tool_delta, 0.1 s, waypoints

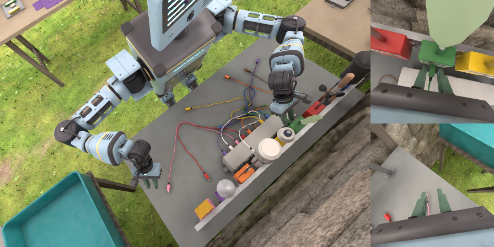R -277 835 84, -1 87 -49, -100 0 1, 26. L 318 785 334, 32 87 -38, -78 1 -63, 26. Base. Camera 972, -14 90 40, 99 16 0

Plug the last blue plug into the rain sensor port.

R500501500500500500500 L464523432484500526500 B500500500
